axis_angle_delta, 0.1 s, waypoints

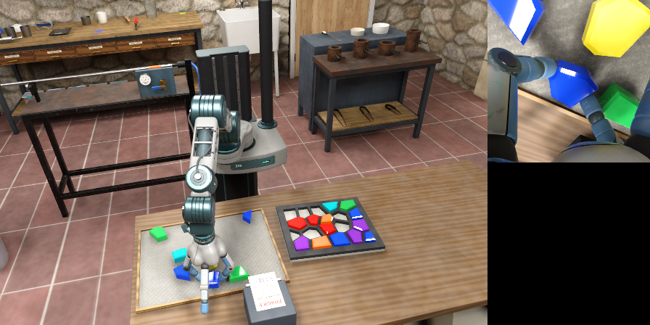R 643 -194 834, 0 0 -100, 24 97 0, 45, tips 0 -31 157, 121 0 141, 0 33 157, -122 0 140. Base. Camera 1409 -202 1729, -82 14 -55, 20 98 -5

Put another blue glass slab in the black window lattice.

position: 0.0 0.0 0.1; gripper: 3.0; thumb: 0.0 1.9 -0.8; index: -0.7 0.0 0.5; middle: 0.0 -3.2 -1.6; ring: 0.7 0.0 0.5
base: 0.1 0.0 0.0
